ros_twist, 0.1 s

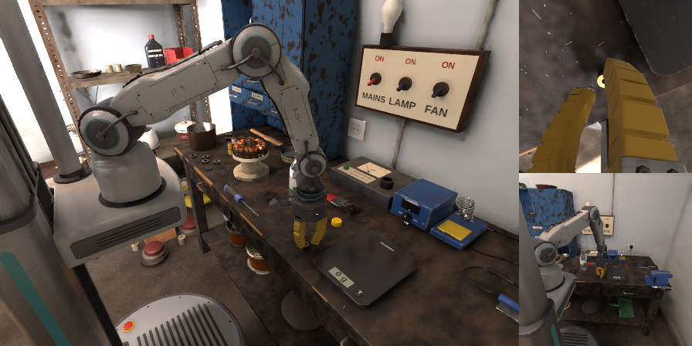R 420 -227 31, 0 0 -100, -28 -96 0, 23. Camera 16 -655 566, 46 74 -48, 84 -54 -4

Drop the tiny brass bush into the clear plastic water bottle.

twist: {linear: {x: 0.003, y: 0.001, z: -0.049}, angular: {x: 0.00, y: 0.00, z: 0.00}}
gripper: {position: 0.022}
